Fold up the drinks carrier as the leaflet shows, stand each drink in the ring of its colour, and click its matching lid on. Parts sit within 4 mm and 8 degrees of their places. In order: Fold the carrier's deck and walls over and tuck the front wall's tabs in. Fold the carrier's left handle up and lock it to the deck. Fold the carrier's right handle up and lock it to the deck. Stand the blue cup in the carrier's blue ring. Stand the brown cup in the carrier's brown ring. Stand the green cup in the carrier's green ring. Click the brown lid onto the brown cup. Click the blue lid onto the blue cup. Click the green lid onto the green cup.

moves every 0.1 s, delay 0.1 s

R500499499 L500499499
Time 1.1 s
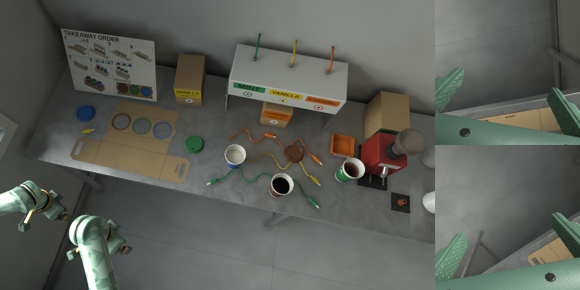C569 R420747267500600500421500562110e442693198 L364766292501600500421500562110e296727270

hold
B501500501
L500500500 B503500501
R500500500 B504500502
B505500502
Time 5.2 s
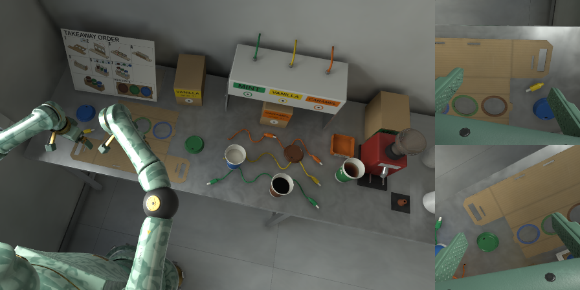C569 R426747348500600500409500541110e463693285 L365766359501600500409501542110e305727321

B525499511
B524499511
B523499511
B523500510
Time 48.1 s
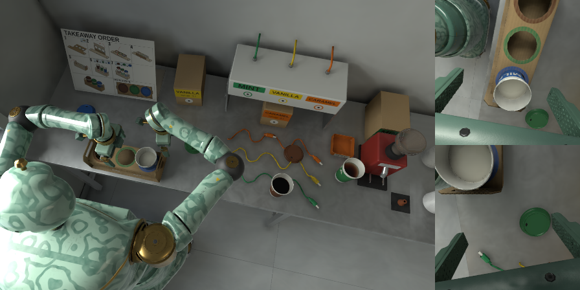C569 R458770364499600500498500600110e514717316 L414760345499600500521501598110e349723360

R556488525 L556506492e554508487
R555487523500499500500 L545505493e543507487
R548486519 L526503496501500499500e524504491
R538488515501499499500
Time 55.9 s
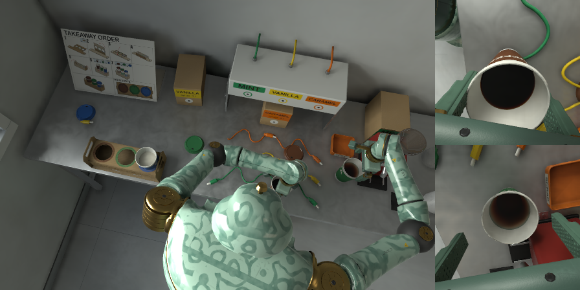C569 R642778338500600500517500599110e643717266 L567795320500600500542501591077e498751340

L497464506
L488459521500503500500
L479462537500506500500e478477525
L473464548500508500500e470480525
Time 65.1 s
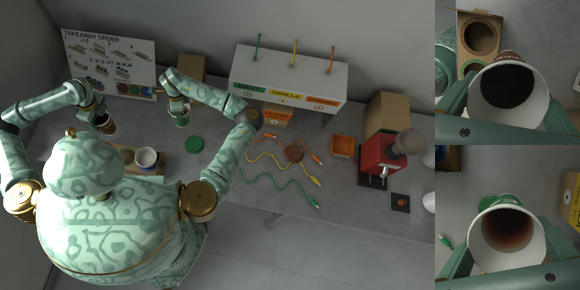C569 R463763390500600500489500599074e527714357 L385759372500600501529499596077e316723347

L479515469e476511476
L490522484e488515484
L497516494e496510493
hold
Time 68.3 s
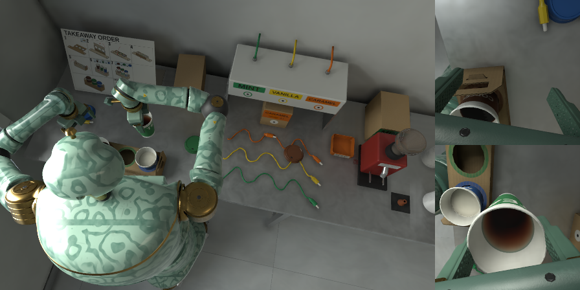C569 R422756373501600500488500599074e490711367 L358784387501600499557500582110e312743334

R453500466 L472526554502517501500
R466513462 L471526554502516501500
R480525467500499501500 L473525549501515501500
R491530481 L477522541501514501500
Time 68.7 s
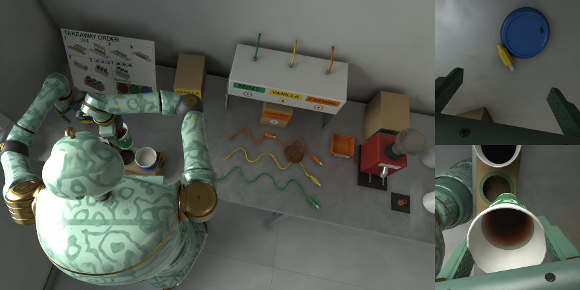C569 R405759358501600500488500599074e475715366 L346795410501600499575500567110e324747343

R498524492e498520498 L483515528502510501500
R500511498e500512499 L492507513
hold
hold
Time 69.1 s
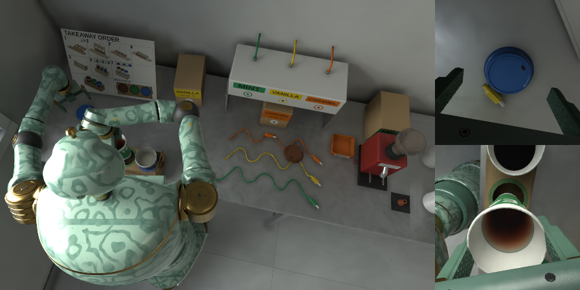C569 R403767355500600500488500599074e474721365 L340800419501600499582500557110e330746348

R501499499
hold
L500500500
L500500501
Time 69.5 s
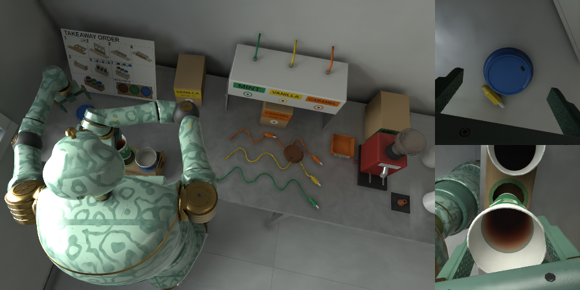C569 R403767355500600500487500599074e474721365 L340801419500600500582500558110e330747347

hold
hold
hold
R498515500500501500500
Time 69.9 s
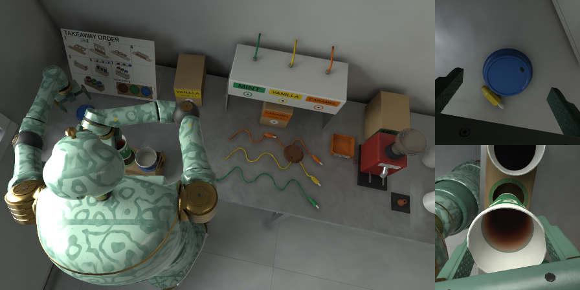C569 R403767355500600500487500599074e474721365 L340801420500600500582500558110e330747348

R496531500
R497539500500501500500
R499538500
R500536500
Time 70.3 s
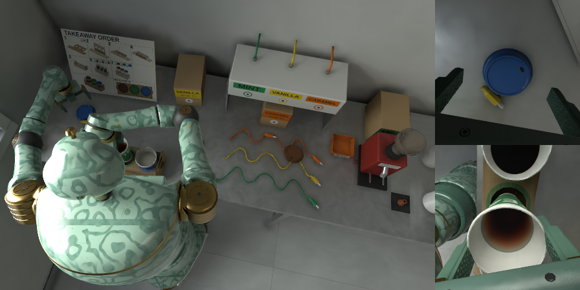C569 R402780355500600500489500599074e474730364 L340801420500600500582500558110e330747348

R501532499e500514496
R501524499e500509497
R500515500
R500506499
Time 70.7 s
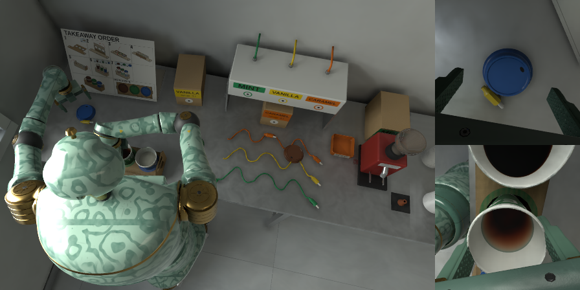C569 R402793355500600500489500599074e474735362 L340801420500600500582500558110e330747348

hold
hold
hold
R500499500500500500527
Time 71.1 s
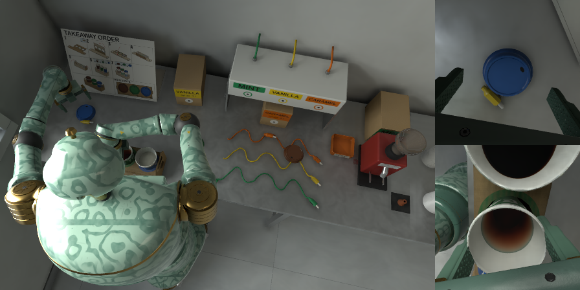C569 R402794355500600500489500599074e474736362 L340801420500600500582500558110e330747348

hold
hold
hold
R501490500
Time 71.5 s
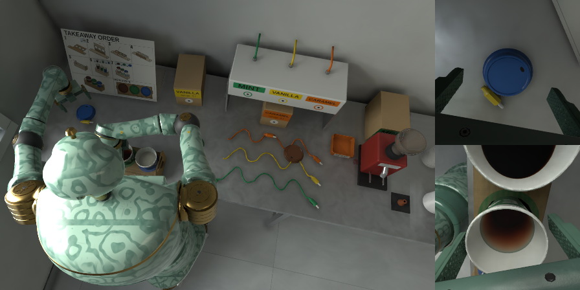C569 R402794355500600500489500599101e474736362 L340801420500600500582500558110e330747348

R501473500
R511463500500500500509
R527463502
R544470504
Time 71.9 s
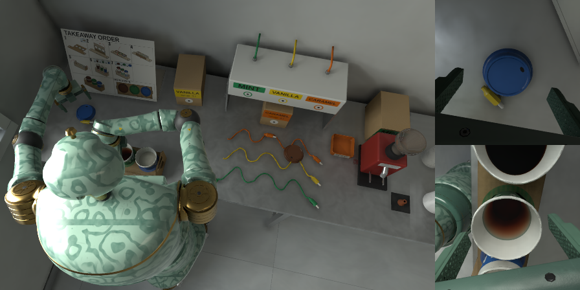C569 R404785355500600500489500599110e476730364 L340801420500600500582500558110e330747348

R557477505e555487503
R564485505e563492497
R566491505e566493490
R567496504e566495483
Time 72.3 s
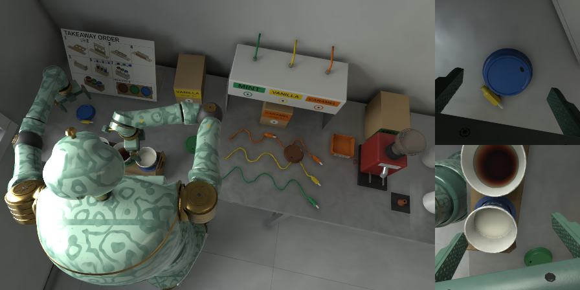C569 R429774358499600501489499599110e505723364 L340801420500600500582500558110e330746348

R567502503500501499500e566496477
R567508502
R567510502
R567511502
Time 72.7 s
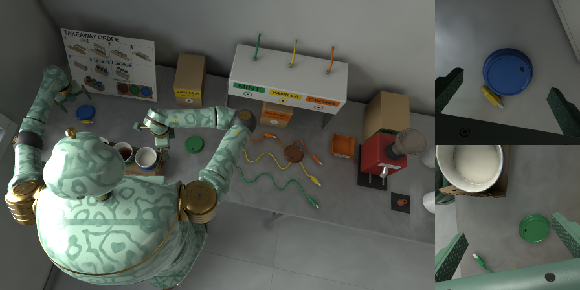C569 R454775360499600501490499599110e526722356 L340801420500600500582500558110e330747348

R566511501
R566511501
R566511502
R566511502
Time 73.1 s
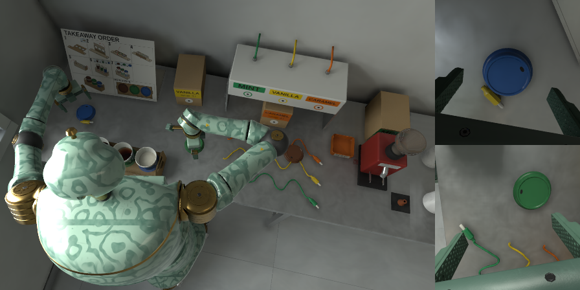C569 R485780361499600501489499599110e554719330 L340801420500600500582500558110e330747348

R566510502
R565510502500501499500
R565511502
R565512501
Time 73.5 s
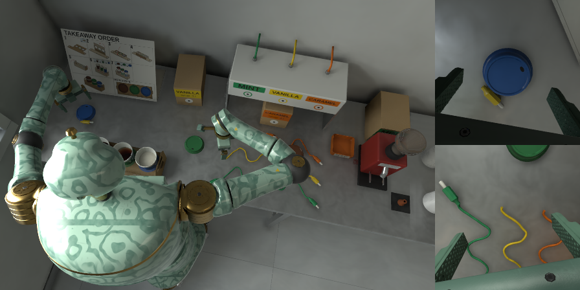C569 R513785363500600500490500600110e563716309 L340801420500600500582500558110e330747348

R565512501
R565513501
R564513501
R564513500
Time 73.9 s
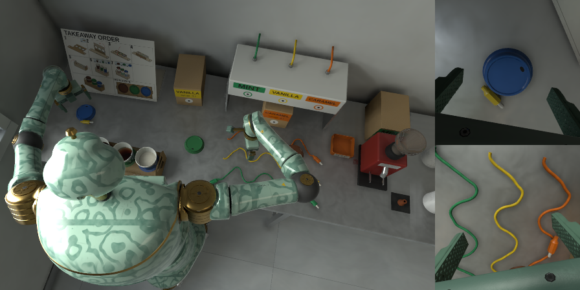C569 R538790363500600500490500600110e565714300 L340801420500600500582500558110e330747348

R564514500
R565514500
R564513501
R559512501
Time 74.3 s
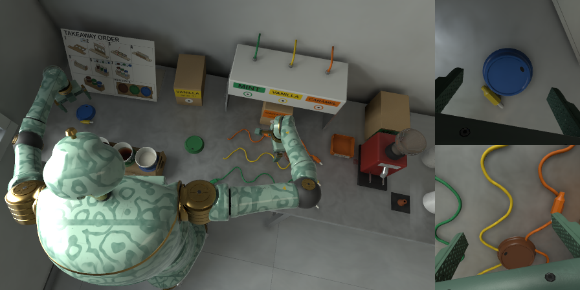C569 R566796364500600500490500600110e566714297 L340801420500600500582500558110e330747348

R551511502
R535508501
R515503501
R502500501
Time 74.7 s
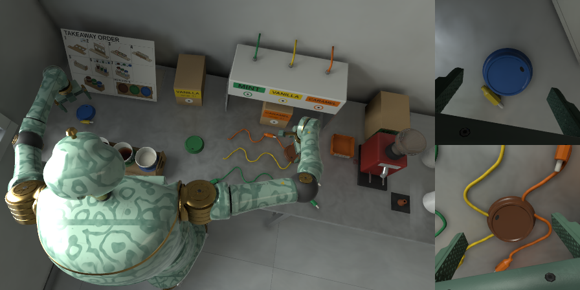C569 R588800364500600500490500600110e565717302 L340801420500600500582500558110e330747348

hold
R499500501500501500500
hold
hold
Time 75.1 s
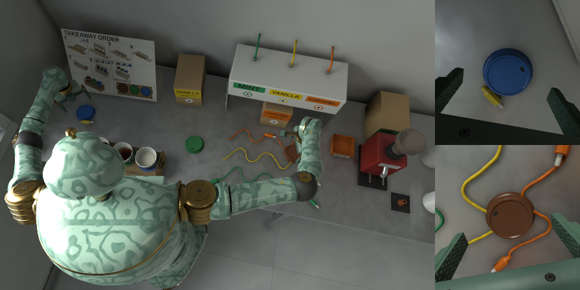C569 R588800364500600500491500600110e565717302 L340801420500600500582500558110e330747348

L505503493504490498460
L511507486507480496460
L515510481510472494460
L518512479512467493460
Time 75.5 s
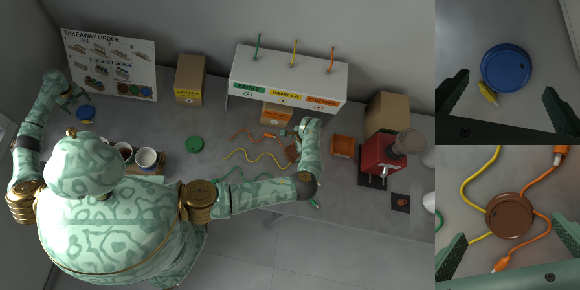C569 R588801364500600500491500600110e565717302 L343802417502600505573495569081e326750343

L518512478513466492460
L518511479513467492477e487520464
L515509482511471493500e494518470
L512508485508477494500
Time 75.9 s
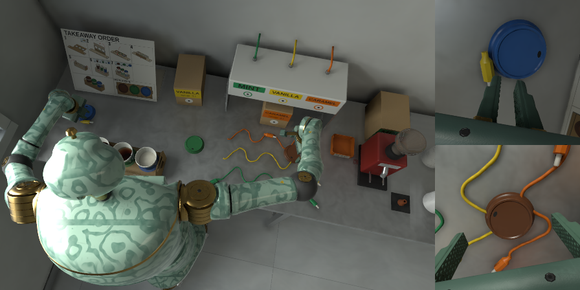C569 R588800364500600500491500600110e565717302 L351807407505596528525472593018e318760325

L506504491504487497500
L502501497501495499500
L500500500
hold
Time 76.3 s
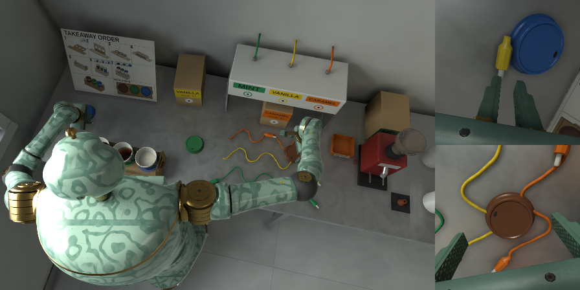C569 R588801364500600500491500600110e565717302 L353809404503594534508466594018e318762321

L500501500
L501509499500499500500
L503517499500497500500
L502518500
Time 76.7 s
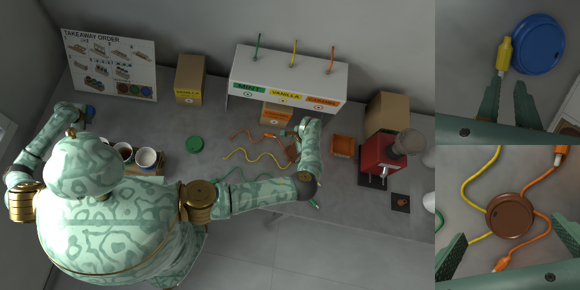C569 R588801364500600500491500600110e565717302 L353810404503594534507466594018e318762321

L501513500
L500506499
hold
hold
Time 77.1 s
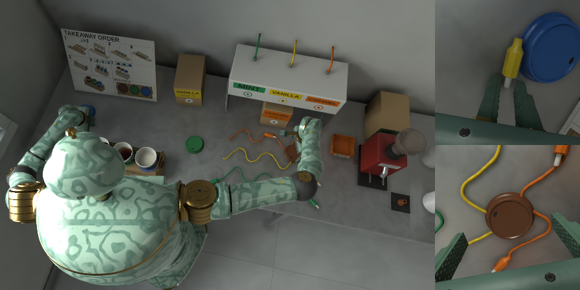C569 R588801364500600500491500600110e565717302 L354816404502594534505466594018e320765321

L499500500500500500497
hold
L500500500500500500497
hold
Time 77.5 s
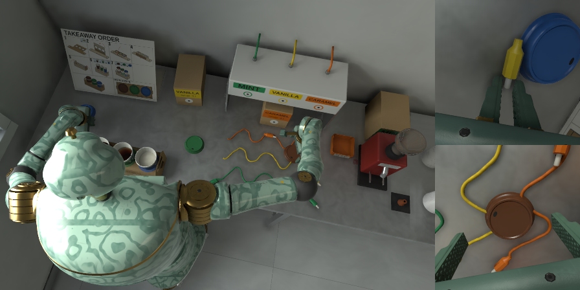C569 R588801364500600500491500600110e565717302 L354816404502594534505466594012e320765321

L500500499500500500497
hold
L500499500500500500497
L500499500
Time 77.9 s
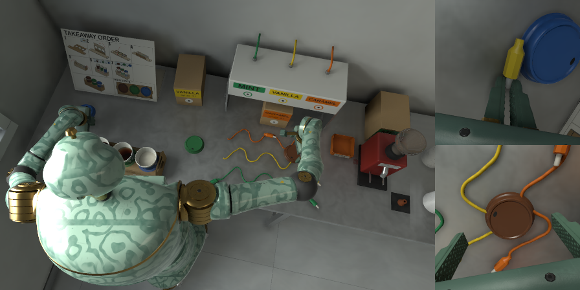C569 R588801364500600500491500600110e565717302 L354816404502594534505466594008e320765321

hold
hold
hold
hold
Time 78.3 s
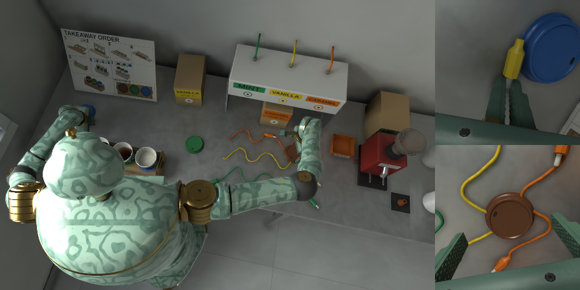C569 R588801364500600500491500600110e565717302 L354816404502594534505466594007e320765321

L499493498
L499488496498499500500
L500489494490496500500
L501494492482493500500
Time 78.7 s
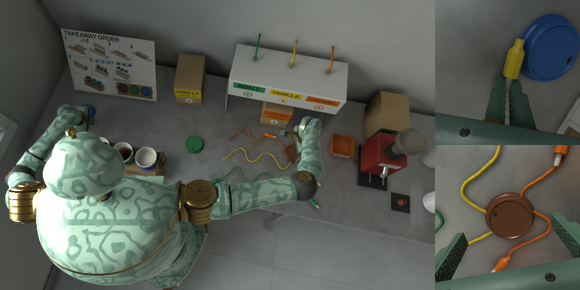C569 R588801364500600500491500600110e565717302 L354814403502594533505467594007e319764321

L502495492477491500500
L503495491474490500500
L503498490473490498500
L503501489473490497500
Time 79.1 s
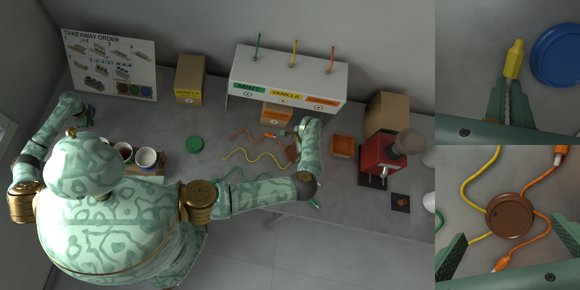C569 R588801364500600500491500600110e565717302 L355812400501600497491503600007e327759336

L503504489474490497500
L503505490476491497500
L503504492481493497500
L502504494487495498500
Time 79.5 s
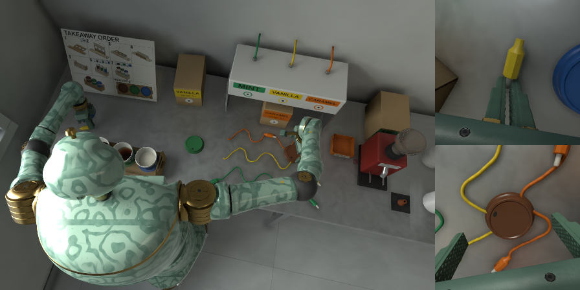C569 R588801364500600500491500600110e565717302 L356814395509592462480539590007e337754347

L501506496494498499500
L500507498
L499505499
hold
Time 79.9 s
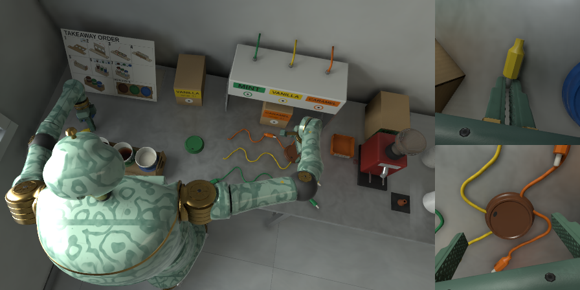C569 R588801364500600500491500600110e565717302 L357816394512588454478547586007e340753349

hold
hold
L500500500
L500501500500499500510
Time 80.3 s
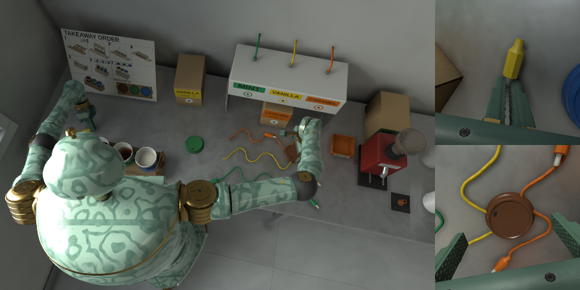C569 R588801364500600500491500600110e565717302 L357816394511588455478547586007e340753349

hold
hold
L499503502500500500500
hold
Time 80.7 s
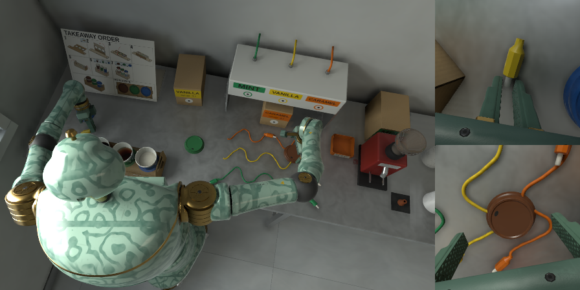C569 R588800364500600500491500600110e565717302 L357816394512588455478547585015e340753349

L499502502
hold
hold
L499500502
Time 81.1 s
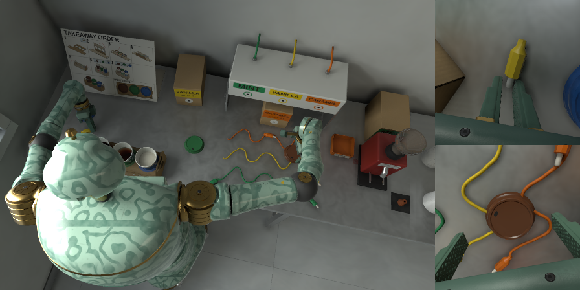C569 R588801364500600500491500600110e565717302 L357816394512588454478548585015e340753349

L499494506
L498486509501500500540
L497478509502503500540
L495476508503507499540
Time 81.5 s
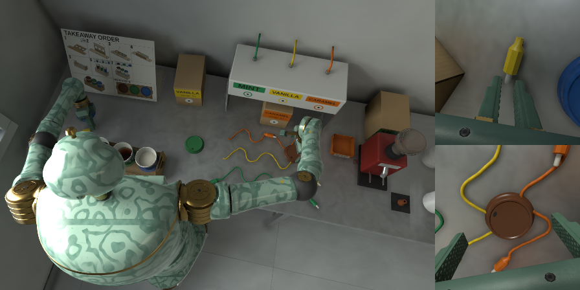C569 R588801364500600500491500600110e565717302 L356812397512588455478547586040e340750351

L491482513506517497540
L487490518510527496540
L486494521513533495516
L485494522514535495500
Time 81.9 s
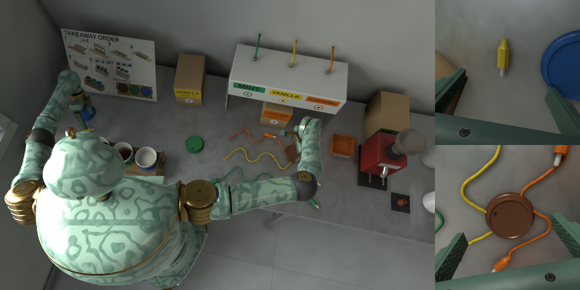C569 R588801364500600500491500600110e565717302 L352806403504593463507537593110e339748351

L484494522513535495500
L485494522513534494500
L486494523513534494500
L487493522514534495500
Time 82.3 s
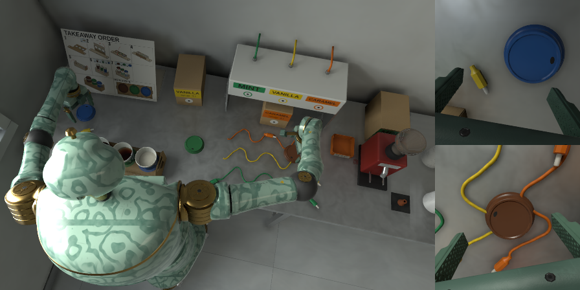C569 R588801364500600500491500600110e565717302 L345803412498598482555516582110e336748350

L489494520512530496500
L492495516510524496500
L495497509506514498500
hold
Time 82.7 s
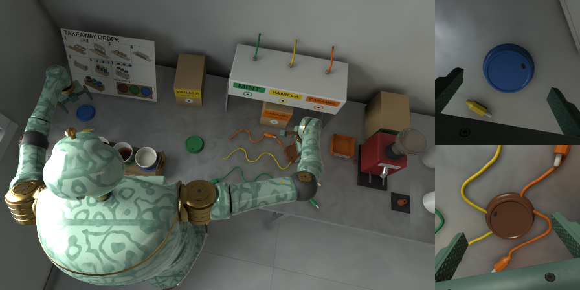C569 R588801364500600500491500600110e565717302 L341801420500600499583501556110e333748348

hold
hold
hold
hold
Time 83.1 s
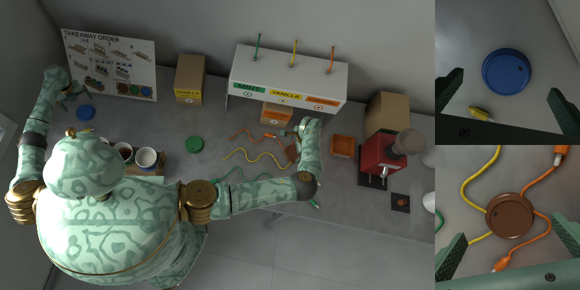C569 R588801364500600500491500600110e565717302 L341801420500600500584500554110e333748348

hold
hold
R504513500500494500500
R508527501500488500500
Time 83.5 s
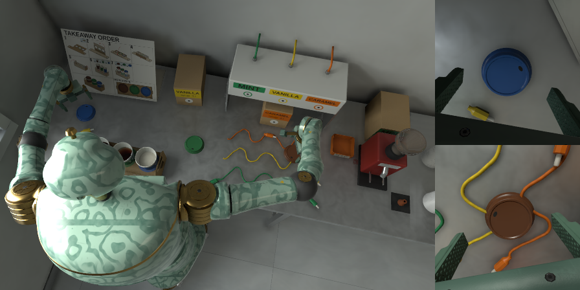C569 R588801364500600500491500600110e565717302 L341801420500600500584500554110e333748348

R508533502500489500500
R505530501501493500494e495511516
R502519500 L499499499
R501508500
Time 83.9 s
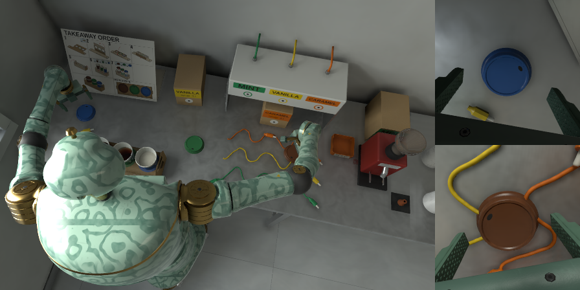C569 R591814365499600500476500597104e562722310 L341801420500600500584500554110e333748348

R500503499500500499500
hold
hold
R500500500500500500475
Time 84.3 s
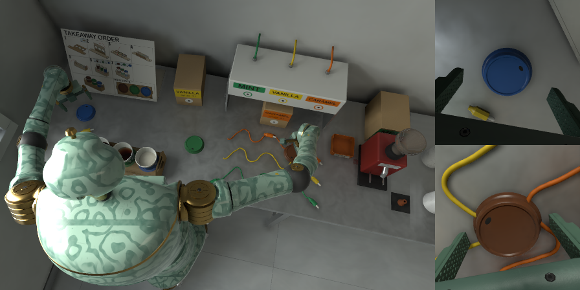C569 R591816365500600500476500597104e562723310 L341801420500600500584500554110e333748348

hold
hold
hold
hold
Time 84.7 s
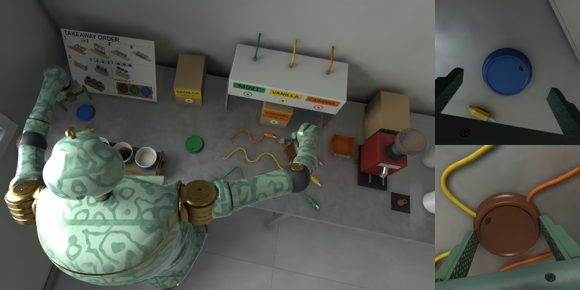C569 R591816365500600500476500597080e562723310 L341801420500600500584500554110e333748348

hold
R493483500500500500497
R483467502500501500500
R463467504500503500497
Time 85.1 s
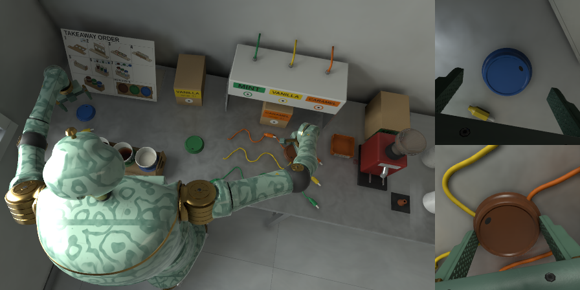C569 R589811365500600500476500597077e564719306 L341801420500600500584500554110e333748348

R444475507500504501500
R435480509499504501497
R434480509499504500500
R433481509500505500497
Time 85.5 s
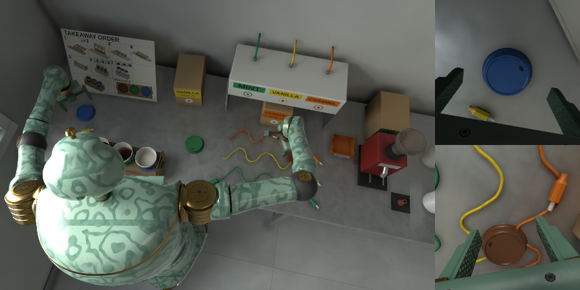C569 R566801368500600500482500598071e565716302 L341801420500600500584500554110e333748348

R443483507500504501500
R469491503500502501497
R491498501
R500501499500500501497
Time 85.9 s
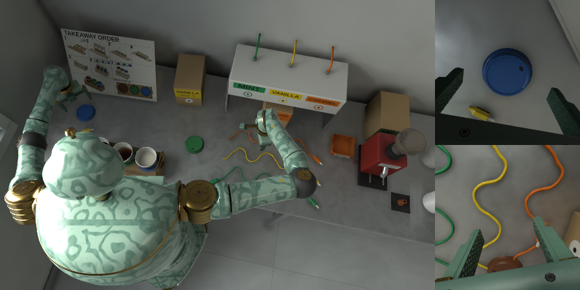C569 R548795370501600501486500599065e564716304 L341801420500600500584500554110e333748348

R500500499
R500499500500500500497
hold
R500500500500500500497
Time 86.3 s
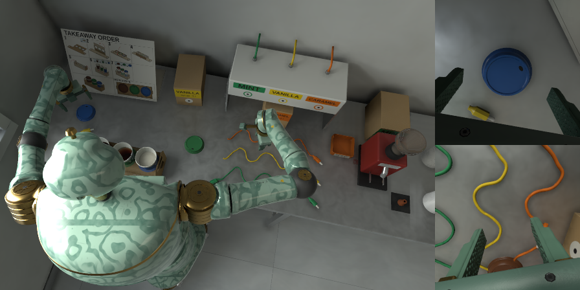C569 R548795370500600501486500599059e564716304 L341801420500600500584500554110e333748348

hold
R500499499500500500497
hold
R500499500500500500497
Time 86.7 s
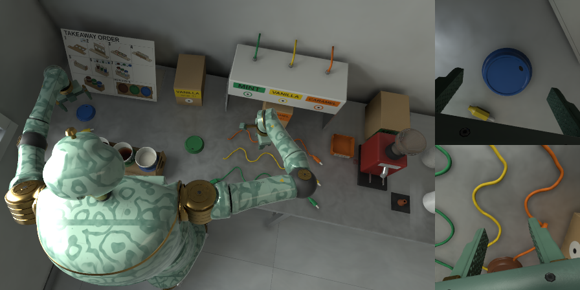C569 R548795371500600500486500599053e564716304 L341801420500600500584500554110e333748348

R500500500
R500500500500500500497
hold
R500500499500500500497
